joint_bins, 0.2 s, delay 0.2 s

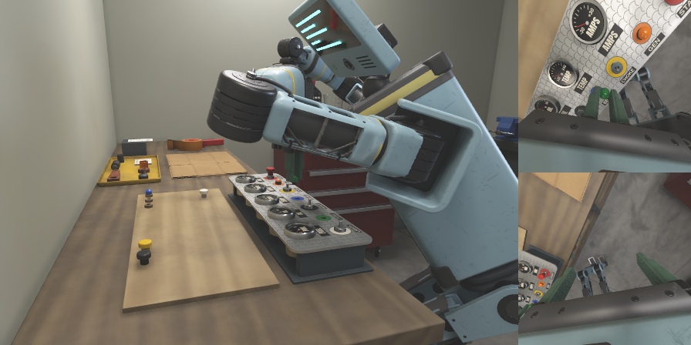R joints 157 58 -88 102 -65 115 -117, 449 -325 1076, 0 0 -100, -22 -98 0, 110. L joints 142 36 -84 135 112 -92 66, 330 119 933, 0 1 -100, -56 -83 -1, 17. Torso joints 297. Base. Camera 149 972 1152, 30 -93 -24, -95 -30 0

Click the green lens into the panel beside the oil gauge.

128 128 128 128 128 128 127 255 128 127 128 128 128 128 128 1 128 114 149 143
